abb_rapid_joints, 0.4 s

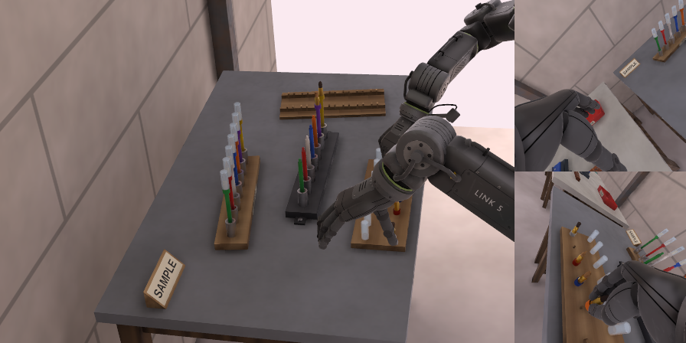R joints 33 61 -64 137 39 -57 25, 352 -118 859, 0 0 -100, 66 75 0, 4, tips 13 29 104, 20 45 106, 5 47 105, -9 34 51, -17 33 46. L joints -66 73 94 125 88 -81 18, 363 437 1117, 0 0 -100, -100 0 0, 81, tips 13 10 103, 18 -89 104, 3 -90 105, -11 -90 102, -24 -88 86. Torso joints 725. Base. Camera 217 1435 1929, 23 -80 -56, -97 -22 -9
T_ROB_R: MoveAbsJ [32.8,60.7,-63.9,137.3,39.0,-56.6,25.3], vmax, fine, tool0;
T_ROB_R: g_MoveTo 3.8;
T_ROB_R: Set_thumb [12.6,29.5,103.9];
T_ROB_R: Set_index [20.2,44.6,105.7];
T_ROB_R: Set_middle [5.4,47.0,105.4];
T_ROB_R: Set_ring [-8.6,33.7,51.2];
T_ROB_R: Set_little [-17.4,33.0,46.3];
T_ROB_L: MoveAbsJ [-66.0,72.8,93.8,125.2,88.2,-80.8,18.3], vmax, fine, tool0;
T_ROB_L: g_MoveTo 80.6;
T_ROB_L: Set_thumb [12.6,10.4,103.3];
T_ROB_L: Set_index [17.7,-89.1,104.2];
T_ROB_L: Set_middle [3.4,-89.6,105.2];
T_ROB_L: Set_ring [-10.5,-90.1,102.1];
T_ROB_L: Set_little [-23.6,-87.9,85.7];
Set_torso [725.4];
Set_base [0.0,0.0,0.0];

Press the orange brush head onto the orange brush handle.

T_ROB_R: MoveAbsJ [44.1,63.8,-56.9,134.3,57.4,-58.5,17.1], vmax, fine, tool0;
T_ROB_R: g_MoveTo 0.0;
T_ROB_R: Set_thumb [13.5,34.9,102.2];
T_ROB_R: Set_index [19.2,40.4,103.7];
T_ROB_R: Set_middle [5.5,43.0,103.5];
T_ROB_R: Set_ring [-8.6,34.7,49.2];
T_ROB_R: Set_little [-17.4,34.0,45.3];
Set_base [0.0,-0.1,0.0];
